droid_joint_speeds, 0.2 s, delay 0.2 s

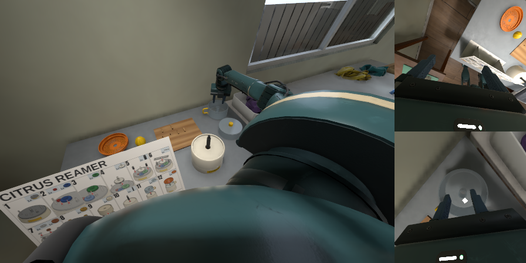R joints 50 59 -44 51 -119 72 35, 514 -617 896, 19 -18 -97, -75 -66 -2, 46. L joints 114 45 -86 72 -79 115 -150, 505 314 1252, 0 0 -100, 0 -100 0, 110. Torso joints 456. Base. Head -42 48. Camera 88 -53 1383, 50 -45 -74, -67 -74 0

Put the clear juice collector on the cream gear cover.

[-0.10, -0.03, -0.01, -0.02, 0.00, -0.11, 0.06, 0.58, 0.00, 0.00, 0.00, 0.00, 0.00, 0.00, 0.00, 0.00, 0.000, 0.000, 0.000, 0.00, 0.00, 0.00]
